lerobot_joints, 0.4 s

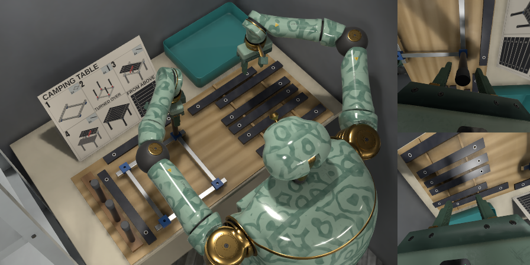R joints 119 45 -108 89 -109 107 -163, 530 -275 248, -1 0 -100, 18 98 0, 55. L joints 105 4 -105 57 -106 98 94, 585 36 172, 0 1 -100, 96 -28 0, 55. Torso joints 324. Base. Camera -181 475 1557, 41 -29 -86, -62 -79 -3
{"right_j1.pos": 118.6, "right_j2.pos": 44.9, "right_j3.pos": -108.0, "right_j4.pos": 88.6, "right_j5.pos": -108.8, "right_j6.pos": 106.6, "right_j7.pos": -162.7, "right_grip.pos": 50, "left_j1.pos": 104.8, "left_j2.pos": 4.2, "left_j3.pos": -105.4, "left_j4.pos": 56.6, "left_j5.pos": -106.1, "left_j6.pos": 98.4, "left_j7.pos": 94.2, "left_grip.pos": 50, "t1.pos": 323.9, "forward.pos": 0.0, "left.pos": 0.0, "turn_left.pos": 0.0}

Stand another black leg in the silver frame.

{"right_j1.pos": 118.6, "right_j2.pos": 45.0, "right_j3.pos": -108.0, "right_j4.pos": 88.6, "right_j5.pos": -108.8, "right_j6.pos": 106.6, "right_j7.pos": -162.7, "right_grip.pos": 50, "left_j1.pos": 107.7, "left_j2.pos": 4.5, "left_j3.pos": -104.9, "left_j4.pos": 56.8, "left_j5.pos": -105.7, "left_j6.pos": 101.6, "left_j7.pos": 99.9, "left_grip.pos": 50, "t1.pos": 323.9, "forward.pos": 0.0, "left.pos": 0.0, "turn_left.pos": 0.0}
